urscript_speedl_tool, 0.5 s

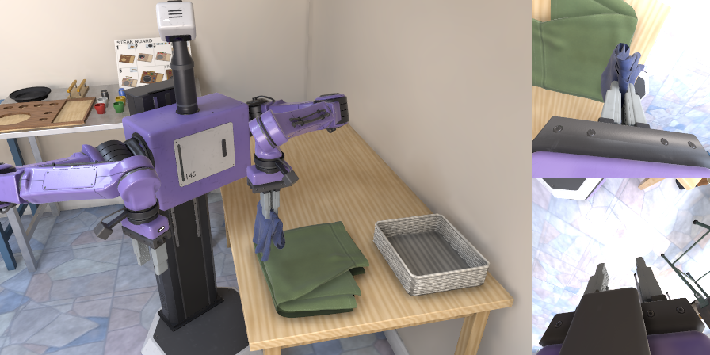R -262 613 729, 0 100 0, 83 0 -56, 45. L -4 578 867, 0 100 0, -94 -1 -35, 9. Base. Camera 815, -1 49 87, 100 2 0

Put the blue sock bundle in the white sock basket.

speedl(in_tool([0.000, 0.000, 0.000, 0.00, 0.00, 0.00]), a=5) # right
rq_move(133) # right
speedl(in_tool([0.000, 0.000, 0.000, 0.00, 0.00, 0.00]), a=5) # left
rq_move(238) # left
set_base([0.035, 0.000, 0.000])
